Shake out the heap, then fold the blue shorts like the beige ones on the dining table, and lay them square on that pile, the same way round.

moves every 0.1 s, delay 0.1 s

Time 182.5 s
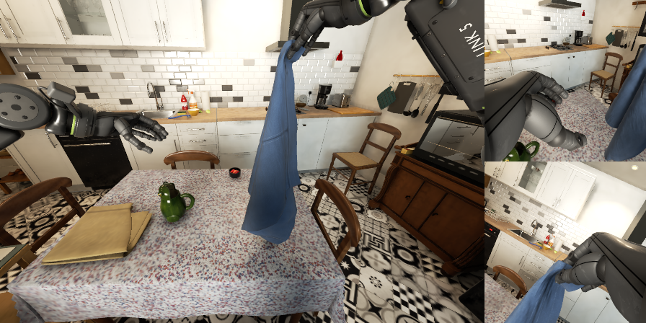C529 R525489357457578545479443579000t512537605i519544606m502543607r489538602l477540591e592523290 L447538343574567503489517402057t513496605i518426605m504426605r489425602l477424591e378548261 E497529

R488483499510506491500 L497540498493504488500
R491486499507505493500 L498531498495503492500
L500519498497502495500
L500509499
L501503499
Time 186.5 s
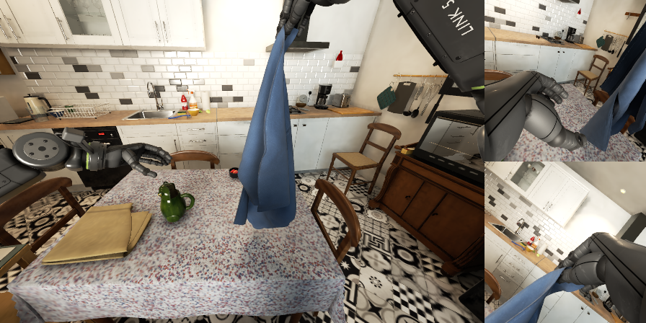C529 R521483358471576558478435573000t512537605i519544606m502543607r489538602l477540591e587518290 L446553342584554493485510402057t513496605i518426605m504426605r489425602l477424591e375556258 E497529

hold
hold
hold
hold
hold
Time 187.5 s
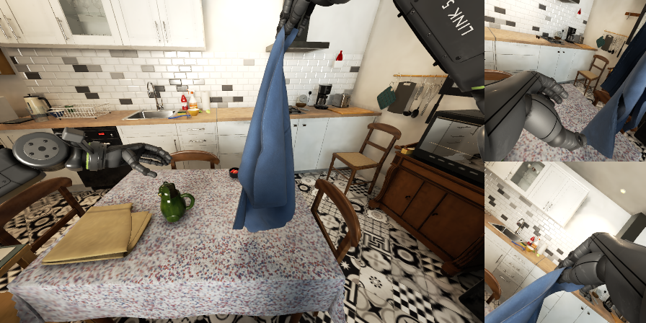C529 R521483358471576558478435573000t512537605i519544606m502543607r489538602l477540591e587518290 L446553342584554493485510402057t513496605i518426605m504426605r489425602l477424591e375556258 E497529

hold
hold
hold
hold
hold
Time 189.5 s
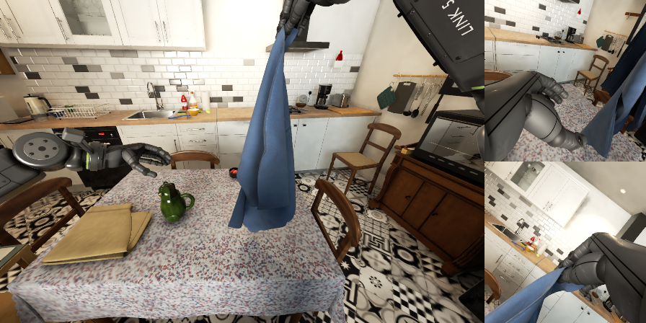C529 R521483358471576558478435573000t512537605i519544606m502543607r489538602l477540591e587518290 L446553342584554493485510402057t513496605i518426605m504426605r489425602l477424591e375556258 E497529

hold
hold
hold
hold
hold
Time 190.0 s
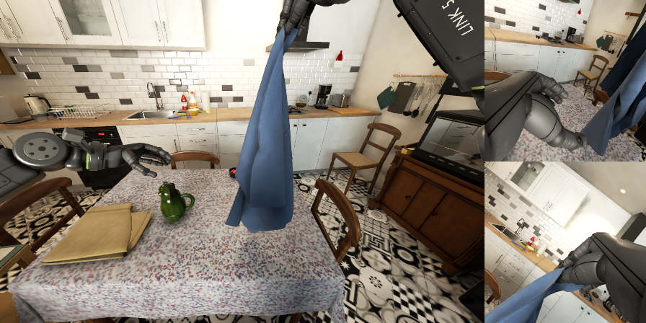C529 R521483358471576558478435573000t512537605i519544606m502543607r489538602l477540591e587518290 L446553342584554493485510402057t513496605i518426605m504426605r489425602l477424591e375556258 E497529

hold
hold
hold
hold
hold
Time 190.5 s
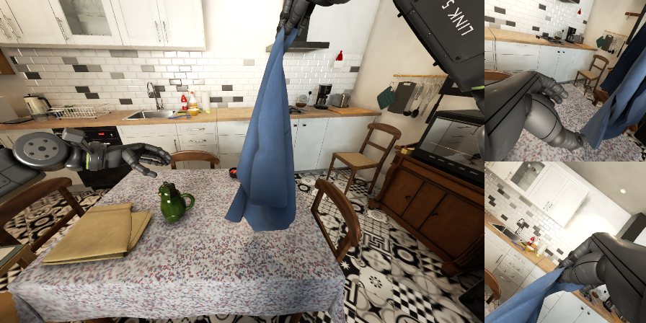C529 R521483358471576558478435573000t512537605i519544606m502543607r489538602l477540591e587518290 L446553342584554493485510402057t513496605i518426605m504426605r489425602l477424591e375556258 E497529

hold
hold
hold
hold
hold
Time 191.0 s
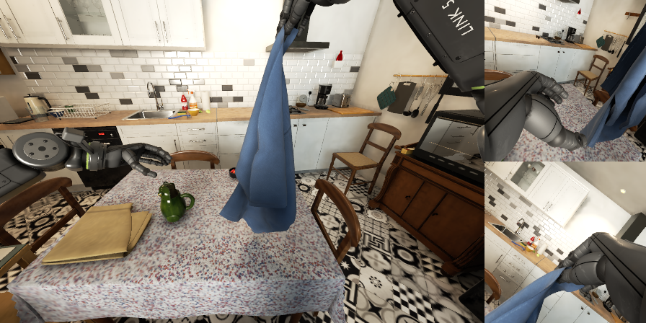C529 R521483358471576558478435573000t512537605i519544606m502543607r489538602l477540591e587518290 L446553342584554493485510402057t513496605i518426605m504426605r489425602l477424591e375556258 E497529

hold
hold
hold
hold
R500499497501499500500 L501500498500500499500
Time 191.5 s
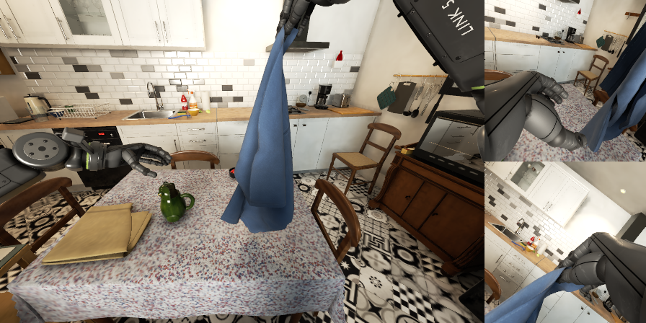C529 R521483358471576558478435573000t512537605i519544606m502543607r489538602l477540591e587518290 L446553342584554493485510402057t513496605i518426605m504426605r489425602l477424591e375556258 E497529

R500499495501498500500 L501502498499499498500
R499499493502496500500 L501504498499499496500
R498500491503494500500 L501506498499499494500
R497500490505493499500 L502507498499499493500
R496501489505492499500 L502508498498499492500
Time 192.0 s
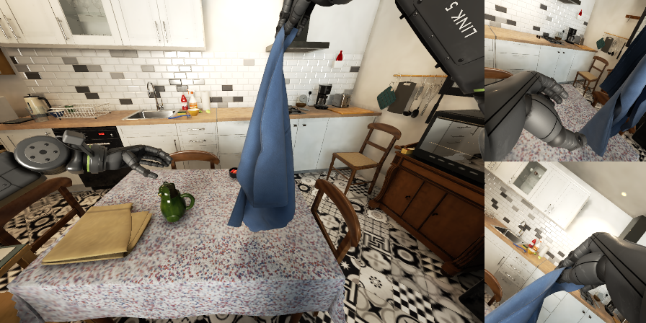C529 R520483357470575559475434571000t512537605i519544606m502543607r489538602l477540591e588518290 L446554342586551493486509401057t513496605i518426605m504426605r489425602l477424591e375557257 E497529

R496500489505491500500 L502509498498499491500
R496501488505491500500 L502509498498499491500
R496500488506491500500 L502509498498499491500
R496501488506491500500 L502509498498499491500
R496501488506491499500 L502509497497499491500
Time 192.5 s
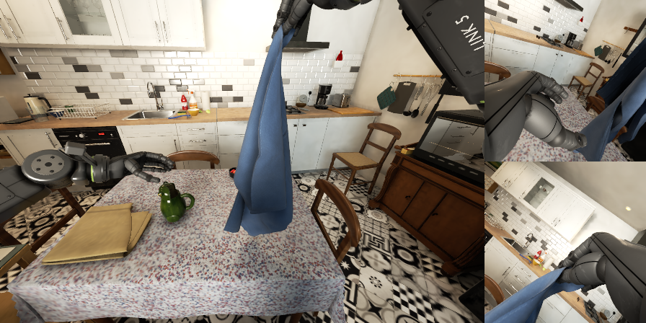C529 R518483353464571560467430563000t512537605i519544606m502543607r489538602l477540591e591522290 L447557342591540493488508401057t513496605i518426605m504426605r489425602l477424591e374560255 E497529

R496501488505491500500 L502510497498499491500
R496500488505491499500 L503510497498499491500e499504498
R496500489505491500500 L503510497498499491500
R495501489506491500500 L503509498498499491500
R496501488506491500500 L502509498498499491500
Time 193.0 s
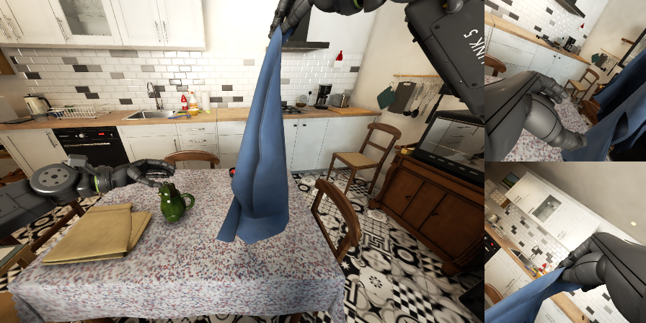C529 R516484350457567561459426553000t512537605i519544606m502543607r489538602l477540591e594525290 L448561341596529493491506401057t513496605i518426605m504426605r489425602l477424591e374562254 E497529

R496501488506491500500 L502510498497499491500
R496500488505491500500 L502510497497499491500e501514499
R496500488505491500500 L502510497498499491500
R495501489505491499500 L502510497498499491500
R495501489506491499500 L502509498498499491500
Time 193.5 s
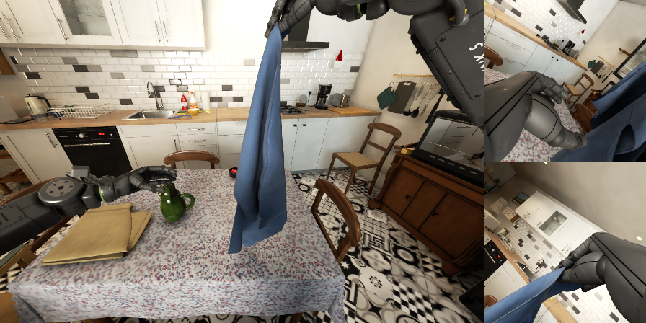C529 R514484346450562560454422542000t511537605i519544606m502543607r489538602l477540591e596528290 L449564341598517493492504400057t513496605i518426605m504426605r489425602l477424591e374566253 E497529

R496500489506491500500 L503509498498499491500
R496500489506491500500 L503509497498499491500
R496501489505491500500 L503509497498499491500
R496501489505491499500 L503510497498499491500
R496501490505492499500 L502509498498499492500
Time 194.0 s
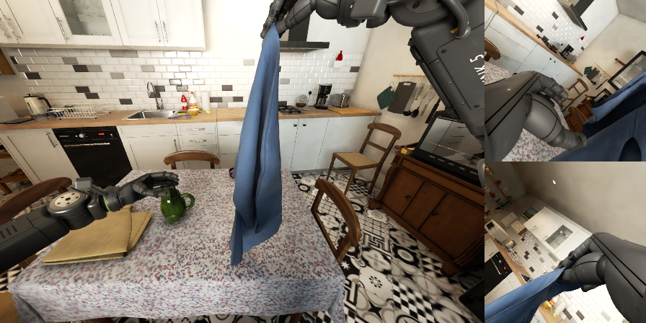C529 R512485342443558558449420531000t511537605i519544606m502543607r489538602l477540591e597531291 L449568341600505494494502400057t513496605i518426605m504426605r489425602l477424591e374571252 E497529

R497500491504493500500 L501507498498499494500
R498499493503495500500 L501505498499500495500
R499500495502496500500
L501501498500500498500
R500499497 L500500499
